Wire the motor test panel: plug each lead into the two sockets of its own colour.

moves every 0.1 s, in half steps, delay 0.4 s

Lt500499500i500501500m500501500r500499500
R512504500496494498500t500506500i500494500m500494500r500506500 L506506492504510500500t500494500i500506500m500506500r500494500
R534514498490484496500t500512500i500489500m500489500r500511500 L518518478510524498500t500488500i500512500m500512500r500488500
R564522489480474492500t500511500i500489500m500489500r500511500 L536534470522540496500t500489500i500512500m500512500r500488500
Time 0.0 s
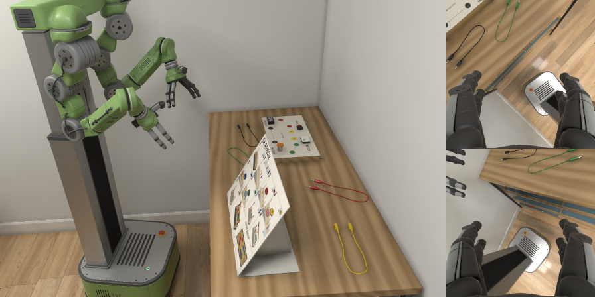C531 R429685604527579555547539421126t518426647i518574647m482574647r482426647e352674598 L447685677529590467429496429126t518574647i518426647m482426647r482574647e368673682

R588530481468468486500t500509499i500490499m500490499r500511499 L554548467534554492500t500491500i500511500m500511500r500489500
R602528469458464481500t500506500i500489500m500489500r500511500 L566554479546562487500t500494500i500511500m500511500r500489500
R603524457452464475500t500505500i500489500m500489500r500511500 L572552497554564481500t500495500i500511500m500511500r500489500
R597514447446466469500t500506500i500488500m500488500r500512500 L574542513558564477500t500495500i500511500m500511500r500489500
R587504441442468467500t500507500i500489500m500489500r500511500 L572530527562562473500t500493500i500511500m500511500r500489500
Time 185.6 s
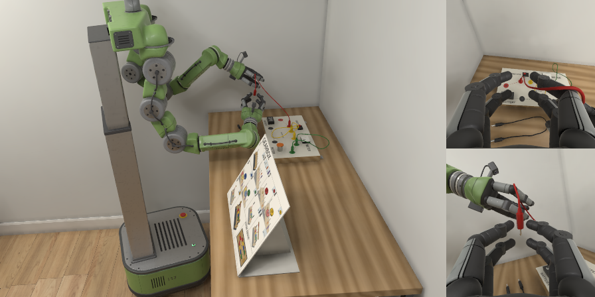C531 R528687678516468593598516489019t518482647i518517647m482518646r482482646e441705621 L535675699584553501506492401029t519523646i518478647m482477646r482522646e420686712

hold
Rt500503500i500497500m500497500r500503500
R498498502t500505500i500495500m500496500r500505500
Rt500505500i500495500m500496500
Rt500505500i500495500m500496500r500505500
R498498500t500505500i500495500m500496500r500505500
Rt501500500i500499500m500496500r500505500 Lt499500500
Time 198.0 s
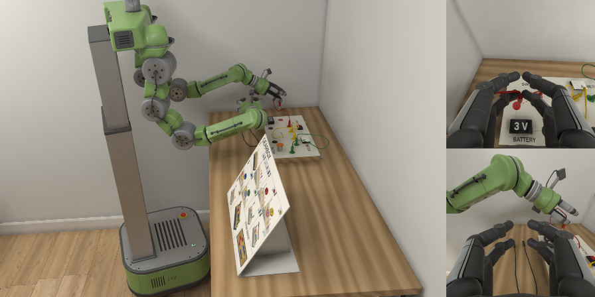C531 R521690672494517598600500506022t518481646i518519647m482519647r482481647e451700619 L563701712584553504506499400003t519510646i518491647m482490647r482509647e437688714

hold
L494522500
L490544500500498498500
L488550500m500502500
L488540500500500496500
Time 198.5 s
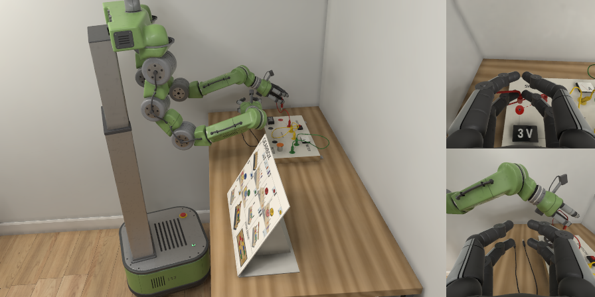C531 R521690671494517598600500506022t518481646i518519647m482519647r482481647e451700619 L567704714585553505506500400003t519510646i518491647m482491646r482510646e438688714

L492532500r500497500
L496524500
L500516500
L500514500
L500512500
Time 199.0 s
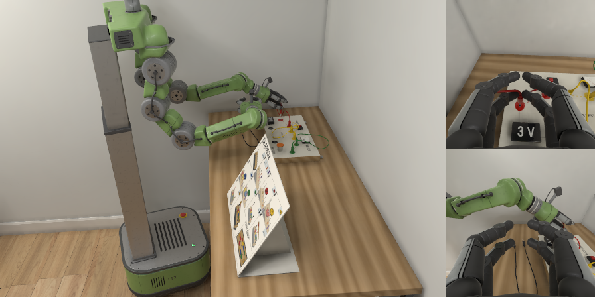C531 R521690672494517598600500506022t518481646i518519647m482519647r482481647e451700619 L565713714586552505506500400003t519510646i518491647m482490646r482510646e435691714

L498512500
L498508502
Lr500497499
hold
L498502500
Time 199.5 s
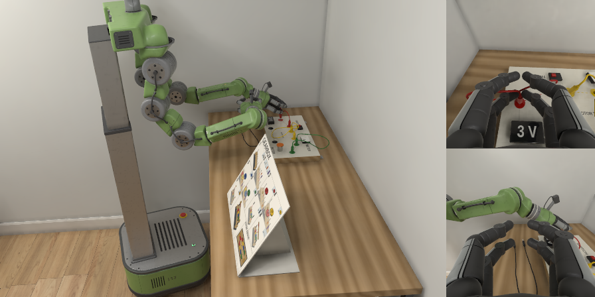C531 R521690672494517598600500506022t518481646i518519647m482519647r482481647e451700619 L565718714586551505506500400003t519510646i518491647m482490647r482509647e434692714

L498504500
L496508500r500497498
L496512500m500503499
L496516502
L496518502
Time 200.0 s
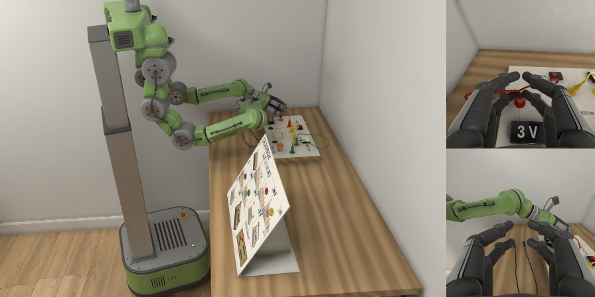C531 R521690672494517598600500506022t518481646i518519647m482519647r482481647e451700619 L565719714586551505506500400003t519510646i518491647m482490647r482509647e434692714

L494522502
L496518502
L494522502m500503500
L494524502r500497500
L494524502
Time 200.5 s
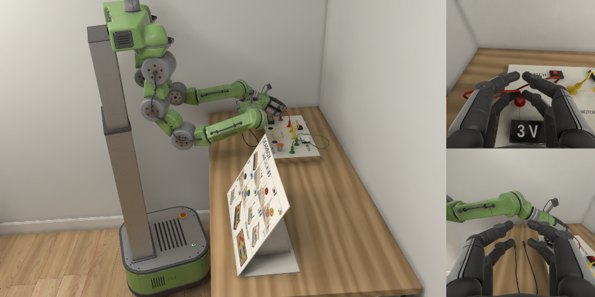C531 R521690671494517598600500506022t518481646i518519647m482519647r482481647e451700619 L565721714586551505506500400003t519510646i518491647m482490646r482510646e434693714

hold
hold
L498526500
L498530500
Lm500503499
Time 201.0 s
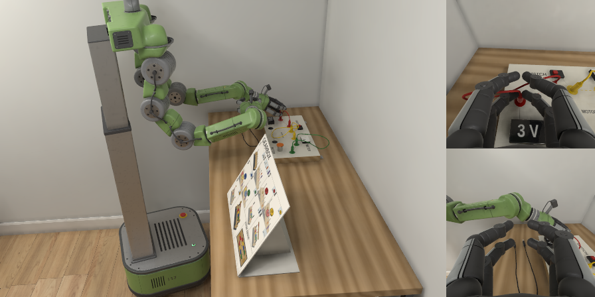C531 R521690671494517598600500506022t518481646i518519647m482519647r482481647e451700619 L565721714587550505506500400003t519510646i518491647m482490647r482510646e434693714

hold
Lm500506498r500494498
Lm500506498r500493498
Lm500507497
Lt500504500i500495500m500502497r500497497
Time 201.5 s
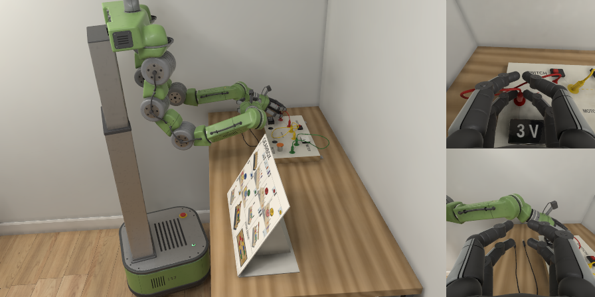C531 R521690671494517598600500506022t518481646i518519647m482519647r482481647e451700619 L564725714586551505506500400003t519510646i518491647m482488648r482512648e434694714

Lt500510500i500489500m500495497r500504497
Lt500512500i500487500m500491497r500508497
Lm500490498r500509498
L498496500i500495500m500493501r500508501
Lm500496502r500504502
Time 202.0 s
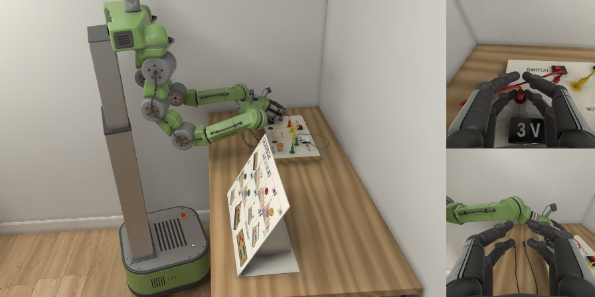C531 R521690671494517598600500506022t518481646i518519647m482519647r482481647e451700619 L565725714586551505506500400004t519510646i518490647m482488647r482512648e434694714

hold
Lm500500501
hold
hold
L496496500
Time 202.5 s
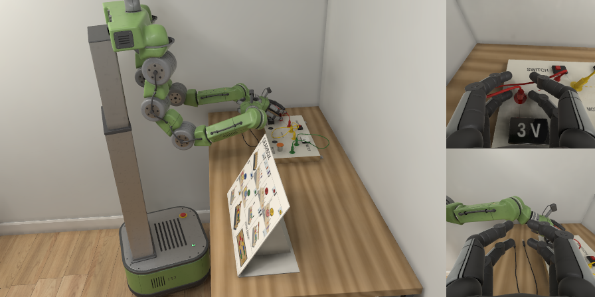C531 R521690672494517598600500506022t518481646i518519647m482519647r482481647e451700619 L565725714586551505506500400028t519522646i518478647m482477646r482523646e434694714

L492492500
L484486500
L476478500
L472476500
L474476500
L478482500
L484486500
